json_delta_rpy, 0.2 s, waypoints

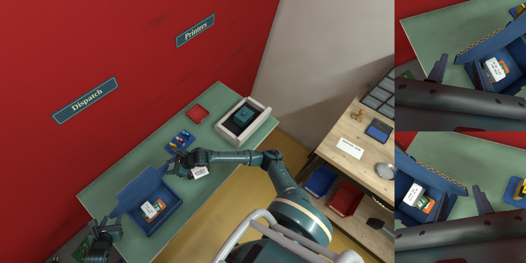R 565 -129 155, 58 42 -70, 58 -81 0, 46. L 571 185 153, 57 -46 -68, -63 -78 0, 46. Base. Camera 192 82 1141, 35 -39 -85, -73 -68 0

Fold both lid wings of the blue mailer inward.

{"right": {"position": {"x": -17.0, "y": 10.0, "z": -1.0}, "rotation": {"roll": 0.0, "pitch": -0.1, "yaw": -0.1}}, "left": {"position": {"x": -17.0, "y": -10.0, "z": -2.0}, "rotation": {"roll": 0.0, "pitch": -0.2, "yaw": 0.0}}, "base": {"forward": 0.0, "left": -0.2, "turn_left": 0.0}}
